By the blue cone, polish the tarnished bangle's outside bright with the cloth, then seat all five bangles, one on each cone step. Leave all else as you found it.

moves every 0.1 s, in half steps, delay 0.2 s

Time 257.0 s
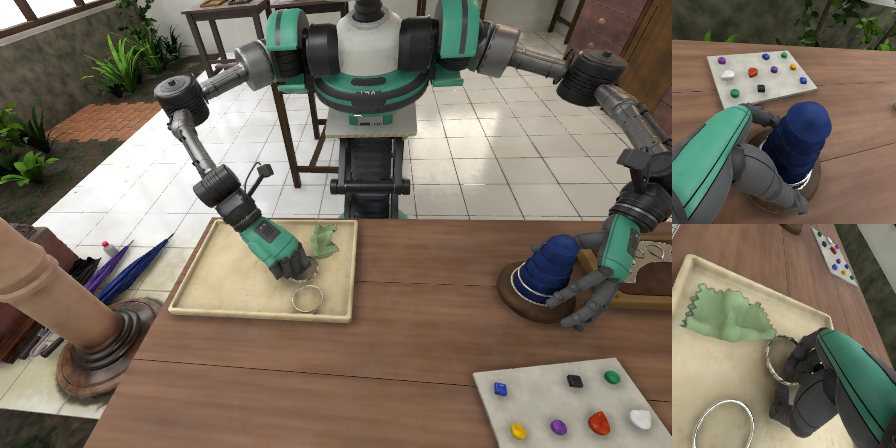C545 R463630345500600500586499449006t517532606i518562607m507544574r490540566l478539559e400572428 L580617325429569518511485598096t511504625i523394624m504368618r484366608l468392600e631577423

Li499503501l499496497
L498498498l499496497
Ri499501502 Lt500501500i500501500l499496497
Li500501500l499496496
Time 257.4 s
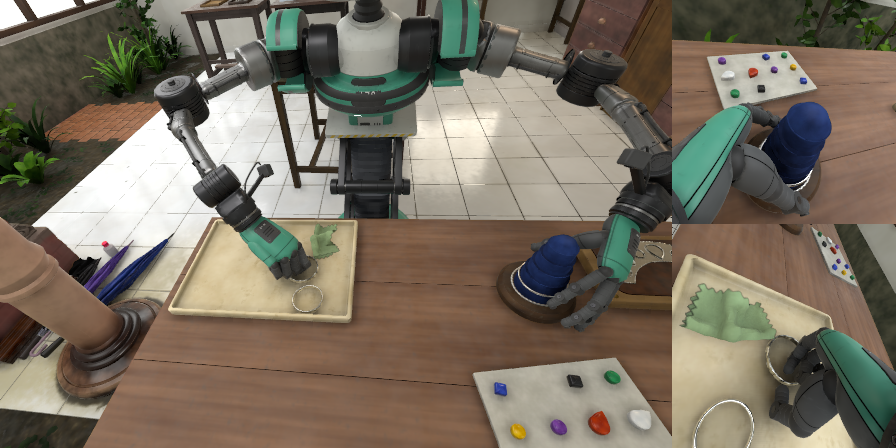C545 R463630345500600500586499449006t517532606i518562607m507544574r490540566l478539559e400572428 L580617325429569518511485598096t512506624i521396625m504368618r484366608l467388597e631577423

Li500502500l499496496
hold
Rt500505500i500495500 Ll499496496
R498504502 Ll499496496
Ri500495500
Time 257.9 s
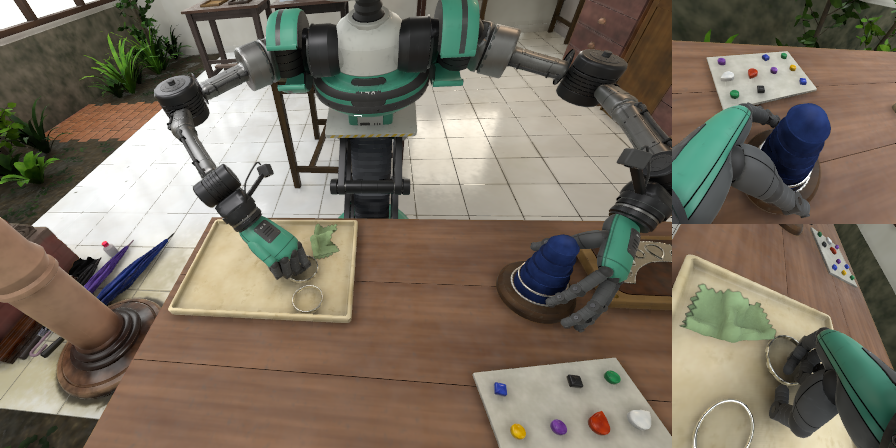C545 R463630345500600500586499449006t517532606i518562608m507544574r490540566l478539559e400572428 L579617325429569518511485598096t512507624i521399625m504368618r484366608l466384594e631577423

R498502502i500495500
Rt500501500
Rt500501500i500495500 Ll499499499
Rt500502500i500496500
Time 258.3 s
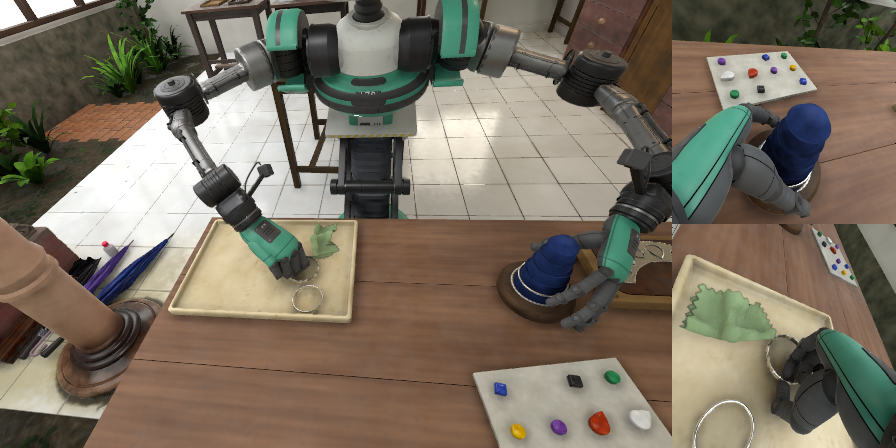C545 R463630345500600500586500449000t517537606i519555608m507544574r490540566l478539559e400572428 L579617325429569518511485598096t512507624i521399625m504368618r484366608l466382591e631577423

Rt500503500
Rt500500499i500499499
Rt501503498i501497498m500500498r500500498l501500498 Ll500501500
Rt501503497i501496497m500500497r500500497
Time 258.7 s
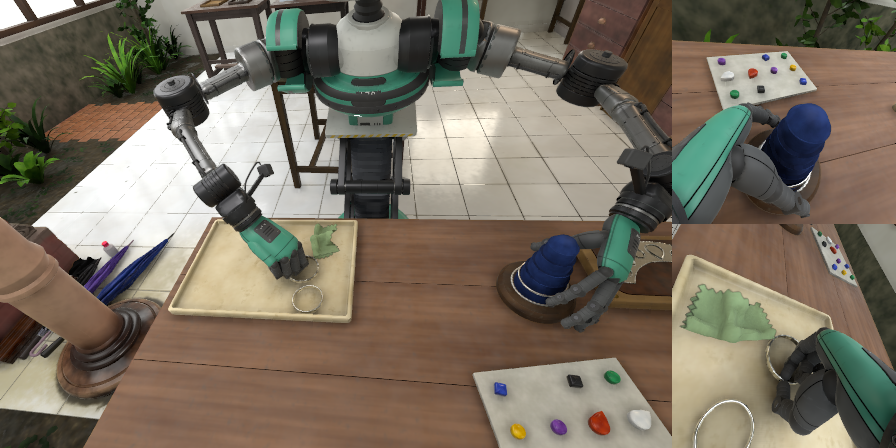C545 R463630345500600500586500449000t517537607i519553608m507544574r490540566l478539559e400572428 L579617325429569518511485598096t512507624i521399625m504368618r484366608l465381591e631577423

Rt501504498m500500497r500500497l501501497 Ll500500499
Rm500500497r500500497 Ll499497497
Rm500500497r500500497l501500498
Rm500500497r500500497l500500498
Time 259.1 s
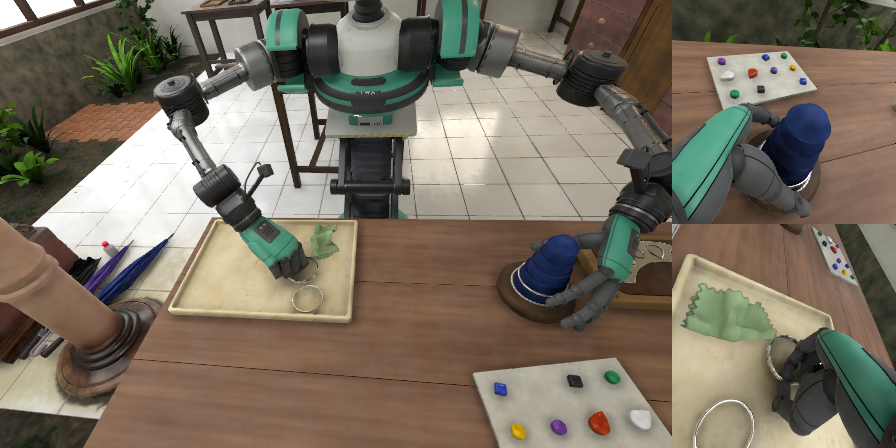C545 R463630346500600500586500449000t518538605i519553607m507544571r490540563l479540557e400572428 L579617325429569518511485598096t512507624i521399625m504368618r484366608l466384593e631577423

Rm500500497r500500497l500500498 Ll500500499
hold
Rm500500497r500501497l500501498
Ll499497497
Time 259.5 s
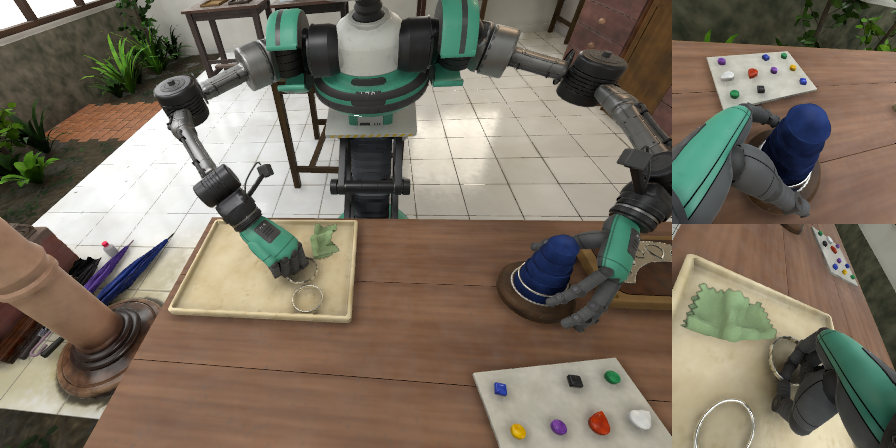C545 R463630346500600500586500449000t518538605i519553607m507544567r490540560l479540554e400572428 L579617325429569518511485598096t512507624i521399625m504368618r484366608l465383593e631577423

R500498500m500500497l500501498 L500496500
R500492500 L500490500
R500480500m500501498r500501499l500501499 L502476500l501500500
R500468500 L504458500l500501501
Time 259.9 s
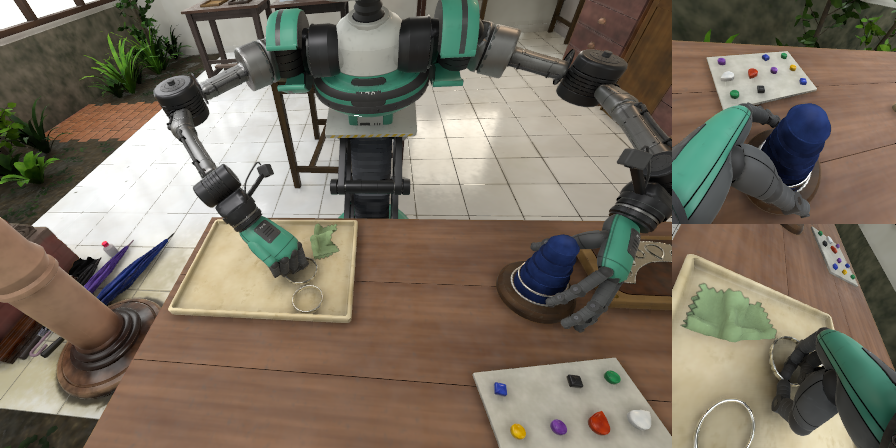C545 R463630346500600500586500449000t518538605i519553607m507544564r490541557l478541552e400571428 L579616325429569518511485598096t512507624i521399625m504368618r484366608l465381591e631576423

R500462500 L504436502
R500466500r500501499 L502418502
R500474500 L502412502l500499499
L502414500
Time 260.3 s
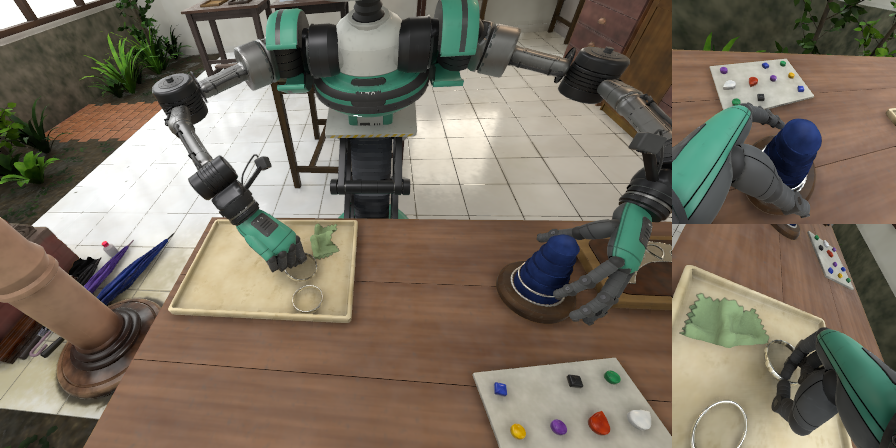C545 R463624346500600500586500449000t518538606i519553607m507545563r490542557l478542551e400569428 L580606325429569518511485598096t512507624i521399625m504368618r484366608l465382592e632573423

L502428500
L502448500
L502468500
hold
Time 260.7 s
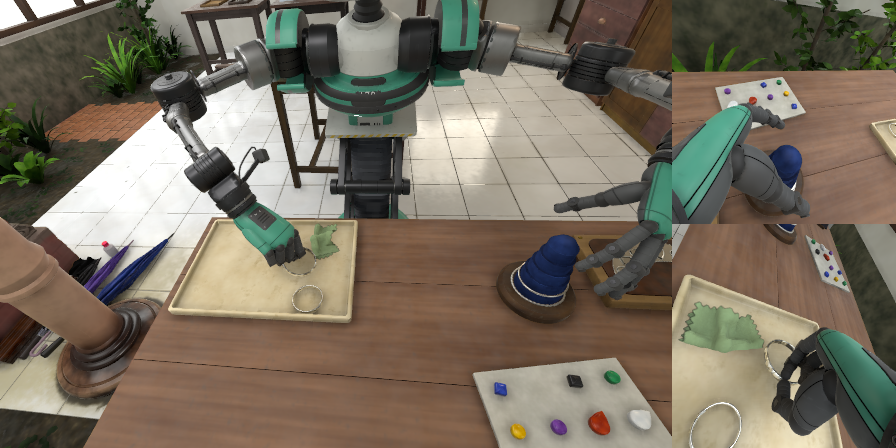C545 R463621345500600500586500449000t518538606i519553607m507545563r490542556l478542551e400569428 L580590325429568518511485598096t512507624i521399625m504368618r484366608l465382591e632570422

hold
hold
hold
R500494502i501496498r499501500 L484498504t503498500i500503500m500525507r503527512l504509508
R500488500t500504498i501495498 L467498507t503497500m500530507r503532513l507517513
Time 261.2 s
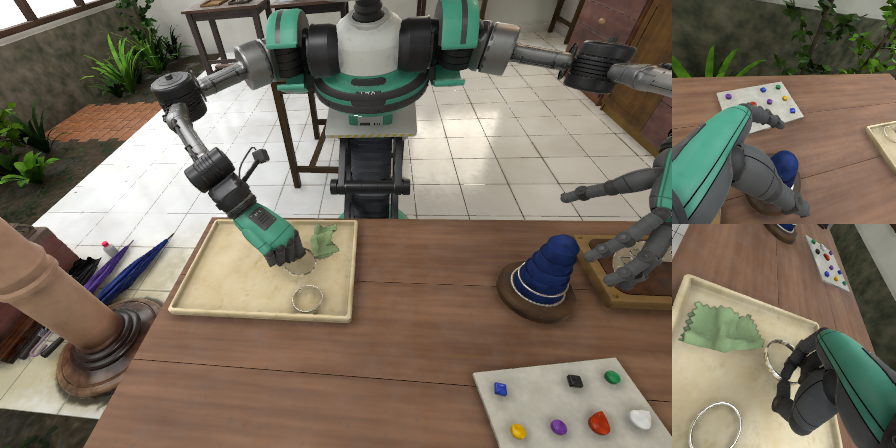C545 R463622345500600500586500449000t518538606i519553607m507545563r490542556l478542551e400569428 L580587325429568518511485598096t512507624i521399625m504368618r484366608l465382591e631570421

R500482500 L443498514498500498500t502498500m500524504e502492502
R502476500 L423498518496500496500r501510502
R506468501500498498500 L406494522496500496500m500505500r500505501
R510464501498494496500 L398496522496500496500t500501500m500504500l500503502
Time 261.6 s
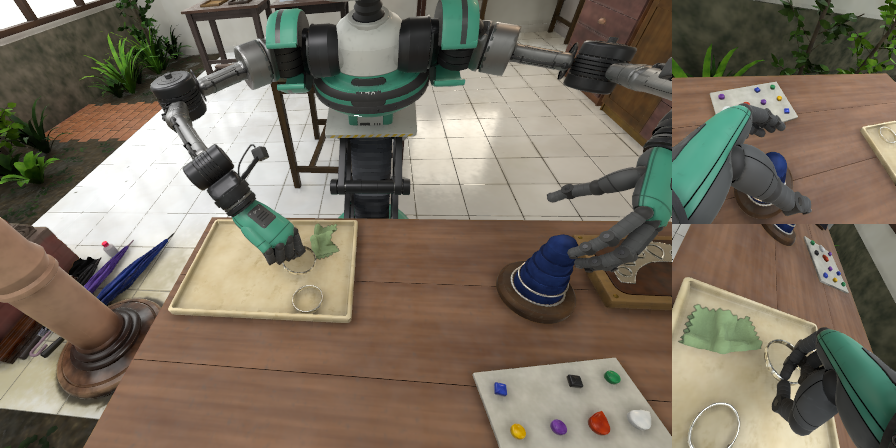C545 R463619345500600500586500449000t518538606i520552607m507545563r490543556l478542551e400568428 L572587326430569517511486598090t515505624i521402625m504397625r487397621l471398603e632569422

R518462498495492494500 L396496523496500496500t500501500
R526460497495490492500 L396496523496500496500
R532460497495488490500 L396494523496500496500
R538462498493486489500 L398494522494500497500t500499500e474498464
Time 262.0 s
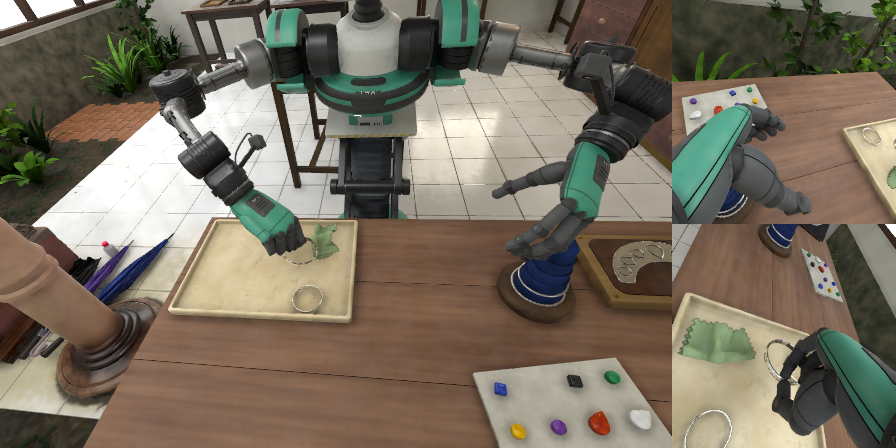C545 R466612345503600498588496453000t517538606i520552607m507545563r490543556l478542551e400567427 L551587331432572515510489599088t515505624i521402625m504402625r487401622l472402606e629570417

R540464498493484489500e511494487 L398494522l500499499e470496461
R542464498491482489500 L396494523496500496500
R542466496491484489500 L396496523496500496500
R538470496493486489500 L398496522496500496500
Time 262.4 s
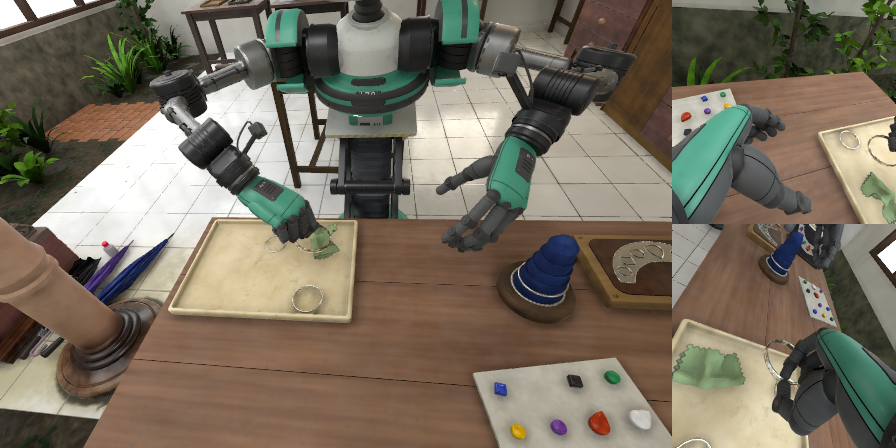C545 R474604344511599494592488463000t517538606i520552607m507545563r490543556l478542551e402566424 L529586335434574513510491599087t515504624i521402625m504402625r487401622l472404606e622570409

R532474497495486490500 L402496522496500496500
R526478497495488492500 L411496519496498496500e450494459
R520486500495492494500 L433496515496498498500
R512488499498496496500 L457496510
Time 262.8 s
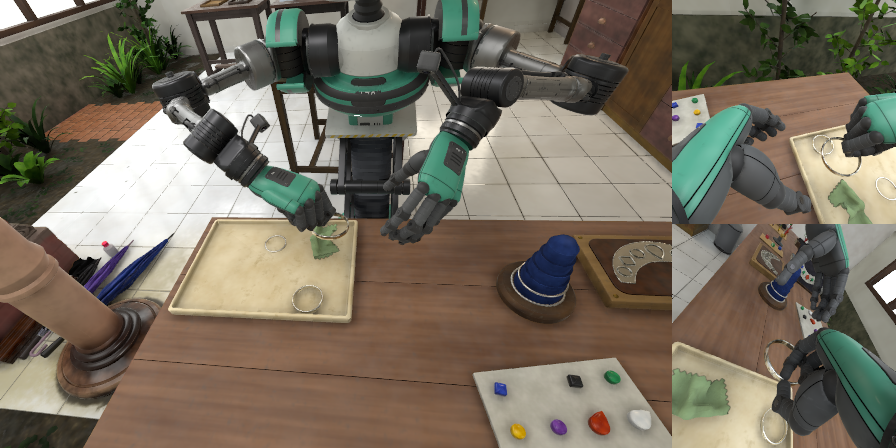C545 R482598343519598490594479474000t517538606i520552607m507545563r490543556l478542551e405567421 L508585339436576511510494599087t515504624i521402625m504402625r487401622l473405607e611571399

L481500506
hold
hold
hold
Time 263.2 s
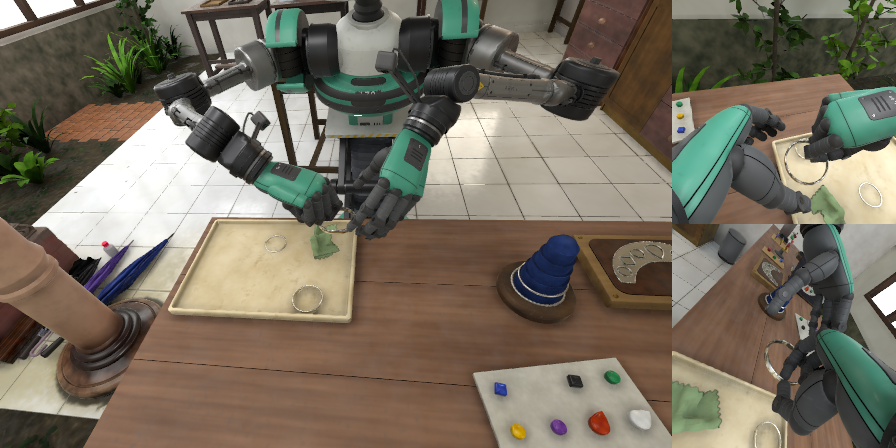C545 R484596343521597490594477477000t517538606i520552607m507545563r490543556l478542551e406567420 L500585341437577510509495599087t515504624i521402625m504402625r487401622l473405607e608570397

hold
hold
L500498502
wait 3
L492510501496500500500
L484520500490500501500
